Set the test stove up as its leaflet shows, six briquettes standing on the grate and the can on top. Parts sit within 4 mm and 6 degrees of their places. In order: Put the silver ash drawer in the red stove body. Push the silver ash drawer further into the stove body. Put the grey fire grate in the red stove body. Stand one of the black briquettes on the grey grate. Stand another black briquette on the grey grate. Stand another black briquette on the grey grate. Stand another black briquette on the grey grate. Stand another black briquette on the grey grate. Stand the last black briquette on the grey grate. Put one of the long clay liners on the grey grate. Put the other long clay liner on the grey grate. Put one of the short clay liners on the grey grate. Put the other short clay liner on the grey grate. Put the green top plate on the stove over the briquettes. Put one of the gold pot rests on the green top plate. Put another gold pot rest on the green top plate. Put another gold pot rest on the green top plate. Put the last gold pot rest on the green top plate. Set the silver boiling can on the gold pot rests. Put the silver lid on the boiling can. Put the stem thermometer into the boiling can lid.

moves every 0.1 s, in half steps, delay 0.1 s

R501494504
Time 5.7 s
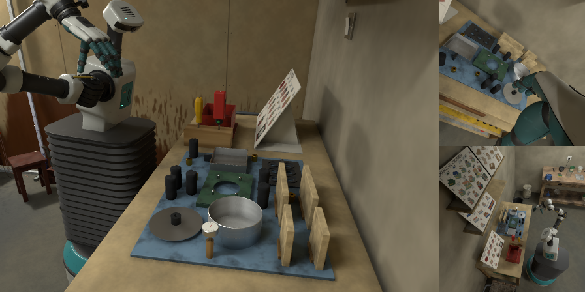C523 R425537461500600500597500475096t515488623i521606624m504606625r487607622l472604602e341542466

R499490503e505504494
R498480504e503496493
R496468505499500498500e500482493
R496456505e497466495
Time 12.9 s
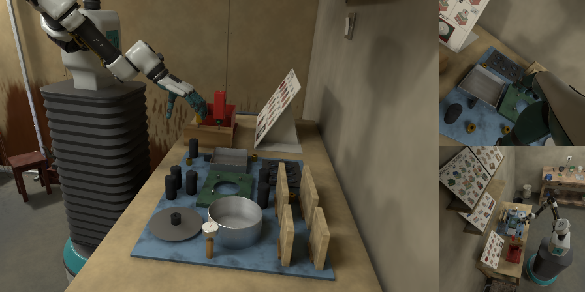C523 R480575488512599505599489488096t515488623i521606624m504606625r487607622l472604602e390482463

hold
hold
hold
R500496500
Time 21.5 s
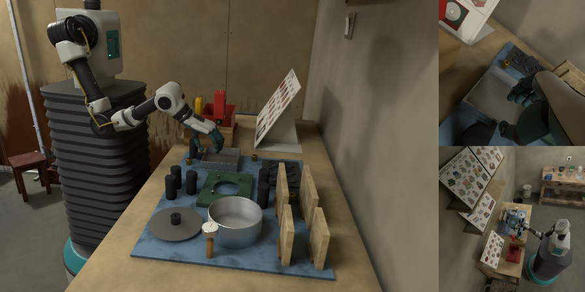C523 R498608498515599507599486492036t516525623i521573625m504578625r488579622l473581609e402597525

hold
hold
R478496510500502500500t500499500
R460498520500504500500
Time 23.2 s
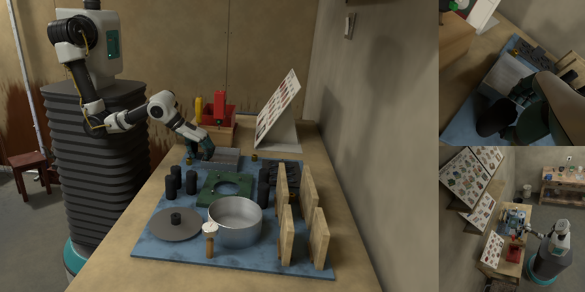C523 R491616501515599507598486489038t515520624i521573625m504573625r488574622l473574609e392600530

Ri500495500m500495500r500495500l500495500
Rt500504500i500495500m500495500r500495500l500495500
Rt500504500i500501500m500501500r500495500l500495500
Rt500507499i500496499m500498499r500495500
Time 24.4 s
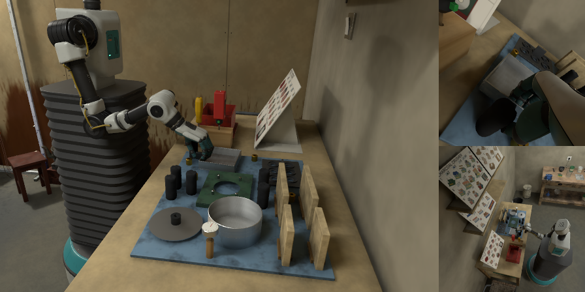C523 R491616501514599507598486489026t517526624i519568626m503567625r488565622l472564609e393600530

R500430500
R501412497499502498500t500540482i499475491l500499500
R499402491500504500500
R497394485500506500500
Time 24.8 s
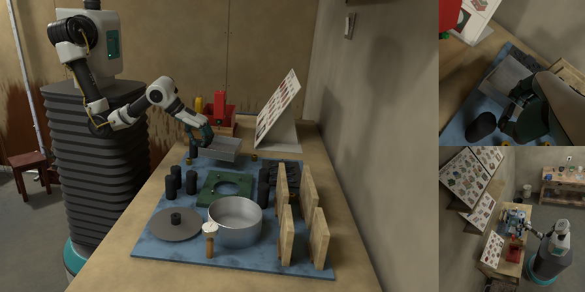C523 R491601500515599507598486488026t519526624i521568626m504566625r488564622l473564609e398599528

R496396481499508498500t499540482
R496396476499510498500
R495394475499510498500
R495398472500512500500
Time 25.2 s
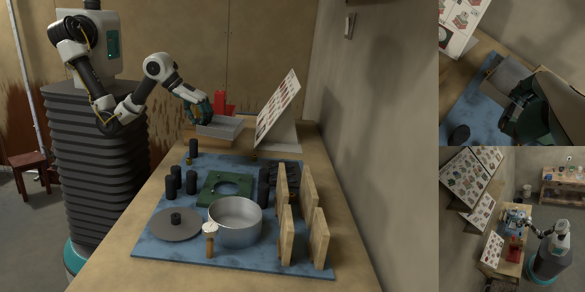C523 R490580495515599506597486482026t518526624i521568626m504566625r488565622l472564609e409593521

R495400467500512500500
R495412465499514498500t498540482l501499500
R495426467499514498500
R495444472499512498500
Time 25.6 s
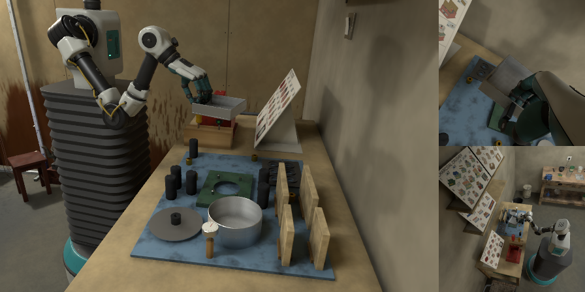C523 R489561487515599504595486473026t517526624i521568626m504566625r488565622l473564609e419584511

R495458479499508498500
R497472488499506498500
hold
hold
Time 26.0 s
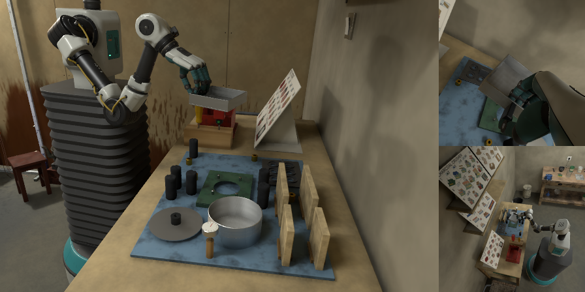C523 R489554483516599503593486467026t517526624i521568626m504567625r488565622l473565609e423578505

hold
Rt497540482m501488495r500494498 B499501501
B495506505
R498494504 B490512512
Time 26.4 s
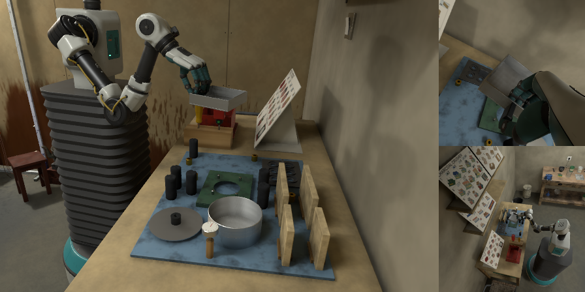C523 R489554483516599503594486467026t517526624i521568626m504567625r488565622l473565609e423578505

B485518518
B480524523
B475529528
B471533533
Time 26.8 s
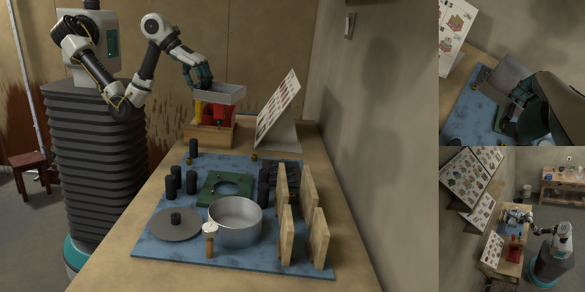C523 R490554501515599504595486473027t516526624i521568626m504567625r487565622l473565609e423578517

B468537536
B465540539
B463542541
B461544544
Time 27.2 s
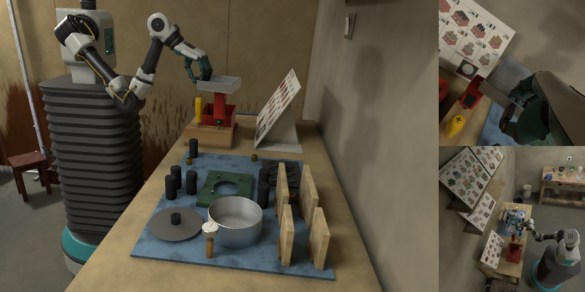C523 R487554533515599506598486484027t516526624i521568626m504567625r487565622l473565609e420578540

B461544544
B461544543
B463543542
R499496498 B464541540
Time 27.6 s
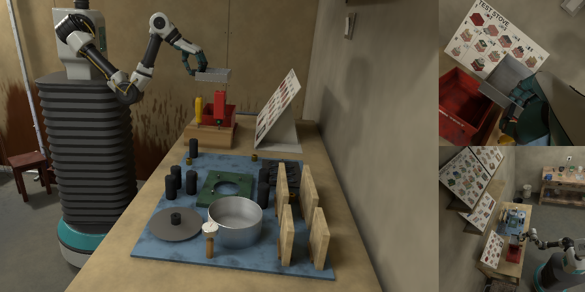C523 R480554570514599508599486497027t516526624i521568626m504567625r487565622l473565609e412578568

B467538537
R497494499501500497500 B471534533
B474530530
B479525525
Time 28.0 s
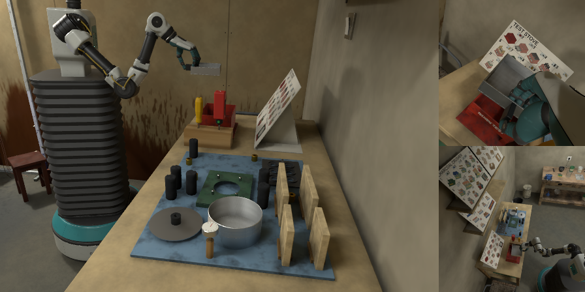C523 R471554600513599510599486508027t516526624i521568626m504567625r487565622l473565609e403578590

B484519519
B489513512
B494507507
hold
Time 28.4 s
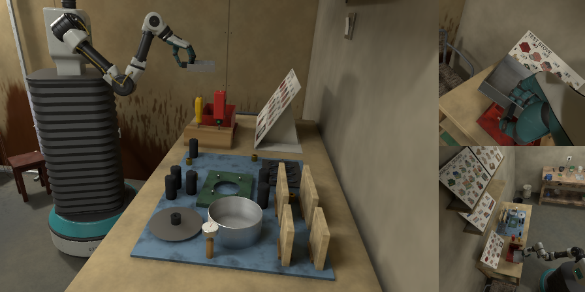C523 R465554614513599510598486513027t516526624i521568626m504567625r487565622l473565609e397578602

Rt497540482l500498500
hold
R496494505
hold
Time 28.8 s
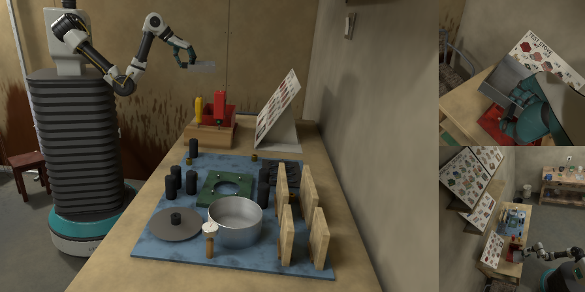C523 R466554613513599510598486513027t515525624i521568626m504567625r487566622l472566610e397578603

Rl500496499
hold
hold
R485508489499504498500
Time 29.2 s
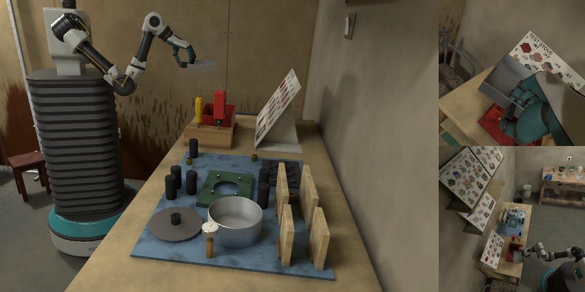C523 R466554614513599510598486513027t515525624i521568626m504567625r487566622l472565609e397578604

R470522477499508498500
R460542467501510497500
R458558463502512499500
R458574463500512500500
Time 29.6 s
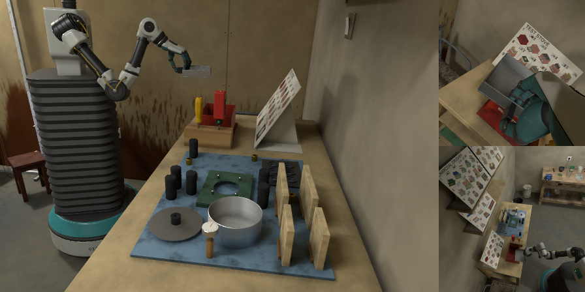C523 R460561608514599509599485507027t515525624i521568626m504567625r487566622l472565609e390583596

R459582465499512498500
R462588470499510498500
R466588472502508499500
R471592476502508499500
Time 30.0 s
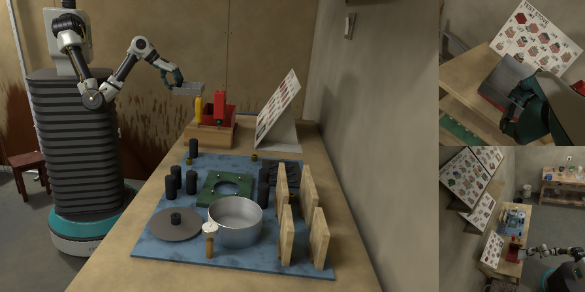C523 R452580601515599508599486499027t515525624i521568626m504567625r487566622l472565609e370591580

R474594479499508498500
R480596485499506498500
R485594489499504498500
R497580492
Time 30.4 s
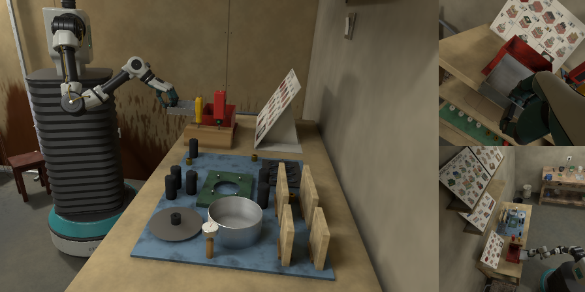C523 R448601596515599508599486495027t515525624i521568626m504567625r487566622l472565609e350594572

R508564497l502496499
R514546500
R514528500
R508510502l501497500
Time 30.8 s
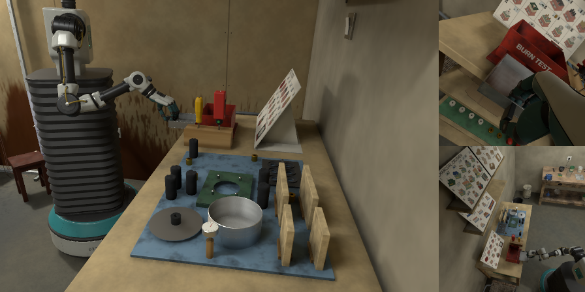C523 R449615595515599508599486494027t515525624i521568626m504567625r487566622l473565609e344596576

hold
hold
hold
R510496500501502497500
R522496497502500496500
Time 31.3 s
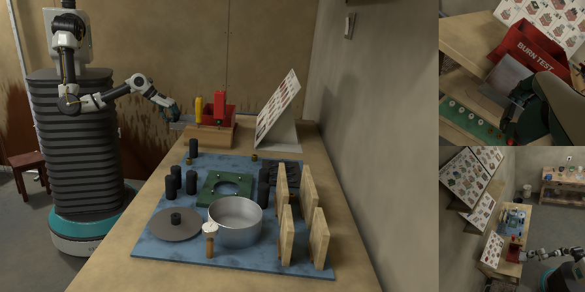C523 R450616595515599508599486494027t515525624i521567626m504567625r487566622l472566610e344597577

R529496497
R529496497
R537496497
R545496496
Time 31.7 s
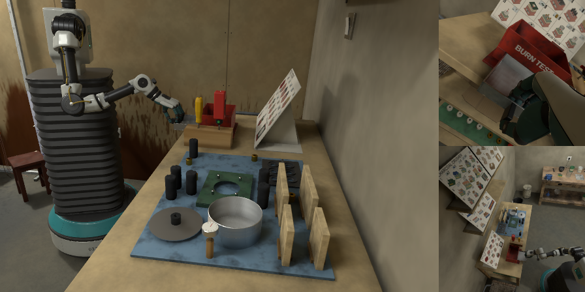C523 R456616594516598509599485494027t515525624i521567626m504567625r487566622l472566610e349596577

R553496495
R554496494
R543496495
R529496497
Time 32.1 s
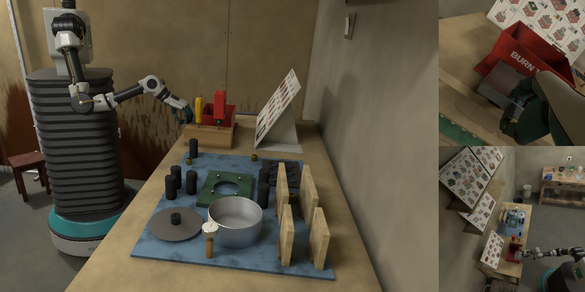C523 R467616593516598509599485494027t515525624i521567626m504567625r487566622l472566610e359596580

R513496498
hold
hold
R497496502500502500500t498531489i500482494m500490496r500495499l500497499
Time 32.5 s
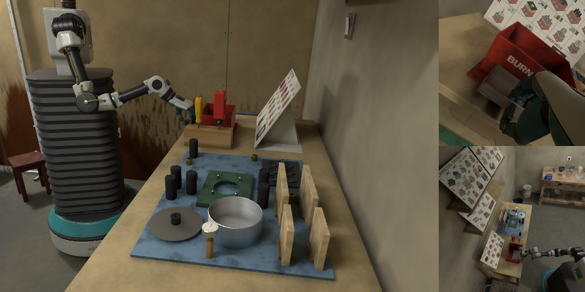C523 R471616592516598509599485494027t515525624i521567626m504567625r487566622l472566610e362595582

Rt499511498i500494499m500497499r500498500l500499500
Rt500499500i500501500m500501500r500501500l500501500
Rt500497500i500504500m500504500r500503500l500504500
Rt500496499i500505500m500505500r500506500l500505500
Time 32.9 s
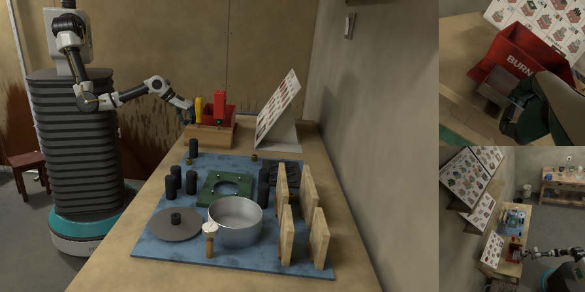C523 R471616592516598508599485493029t515523625i521568626m504567625r487566622l472566609e363595582

Rt500491500i500510500m500510500r500511499l500513500
Rt500493500i500506500m500507500r500509499l500510500
Rt500497500m500504500
R498494501t500501500r500501500
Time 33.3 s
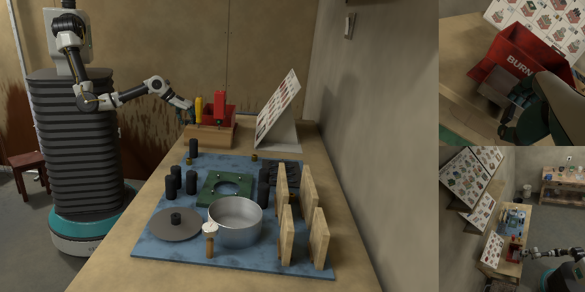C523 R471616592516598509599485493045t515516624i521577626m504576625r487576621l472577610e362595582

R498476501i500499500
R495458503
R474464508496504501500t500501500
R449480513489508502500
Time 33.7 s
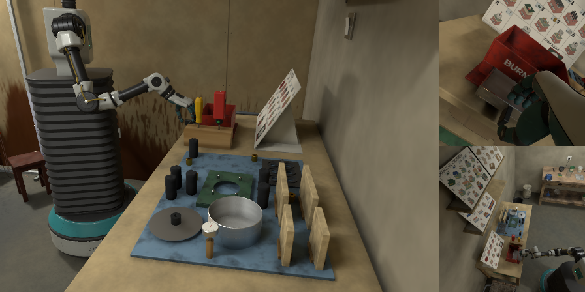C523 R471612592516598509599485493045t515517624i521576626m504577625r487577621l472579609e363594581

R431496516488512503500
R431504516488514503500
R453522513
R485538506
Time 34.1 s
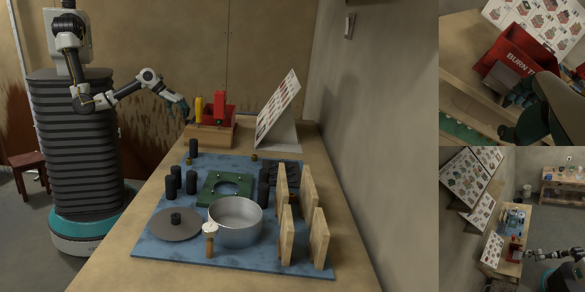C523 R458611594515599500598485486044t515517624i521576626m504577625r487577621l472579609e355599587

R519530496498500501500
R546512493
R557500495
R553500495
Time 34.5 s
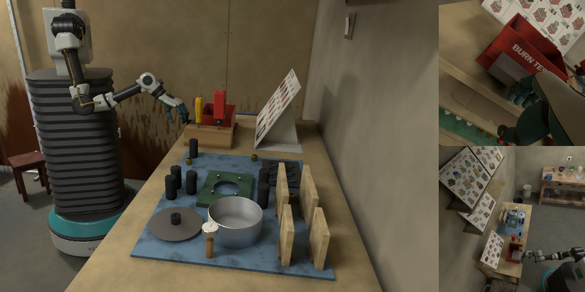C523 R461616594514599498598486485043t515517624i521575626m504576625r487577621l472579609e355599590

R540500494i500501500
R527500496i500502500
R516498499
R512498499
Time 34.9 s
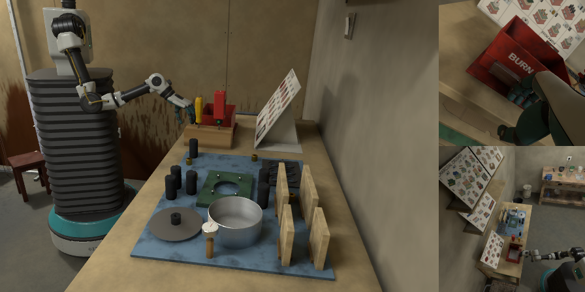C523 R470616593514599498598486485043t515517624i521575626m504576625r487577621l472579609e363597591

Ri501502500
hold
R501500502i501504500
Ri500505500
R499496503
R488484503i500506500
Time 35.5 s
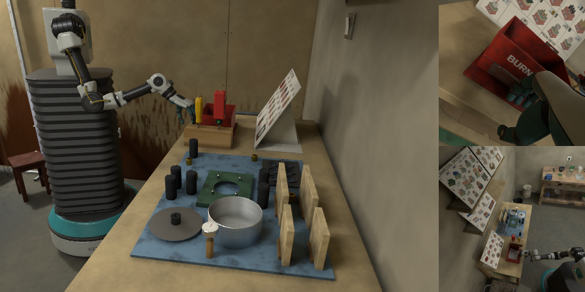C523 R471616592514599498598486485042t515517624i521573625m504576625r487577621l472579609e364597591

R477466506i500506500
R475438505i500501500
R483416504i500498500
R513406501499498503500i500497500
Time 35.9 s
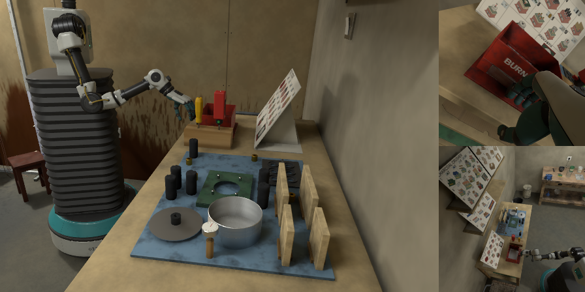C523 R468610593514599498598486485046t515517624i521580625m504576625r487577621l472579609e364597590

R542410498501498504500
R570422493500496507500
R585436490500496507500
R594448489500496507500
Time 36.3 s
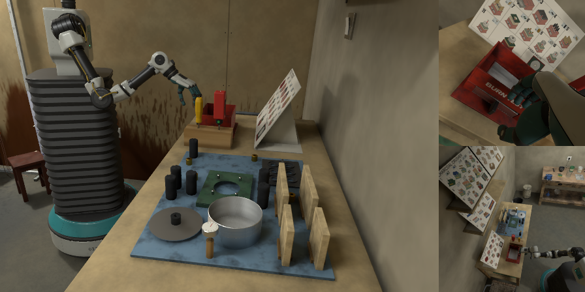C523 R475592592511599498599489487044t515517624i521577625m504576625r487577621l472579609e379590590

R597458489500494507500
R598468491500494507500
R595478490502496506500
R586484492501496504500
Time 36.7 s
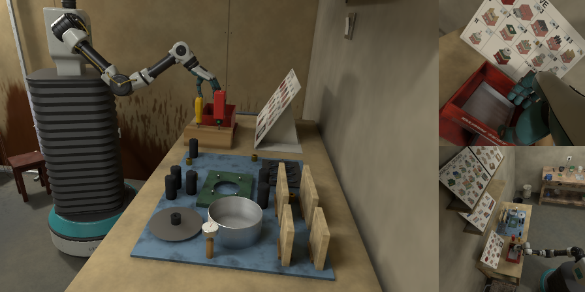C523 R496584589505600499599495491044t515517624i521577625m504576625r487577621l472579609e400574595

R575488492499496503500
R557492495499496503500
R539496497
R522496500
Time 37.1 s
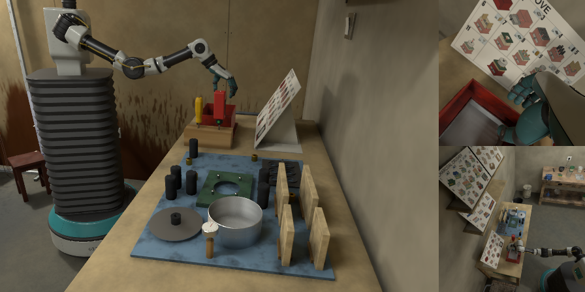C523 R512582587500600501600500494044t515517624i521577625m504576625r487577621l472579609e412556600

R506498501499500498500
hold
hold
hold
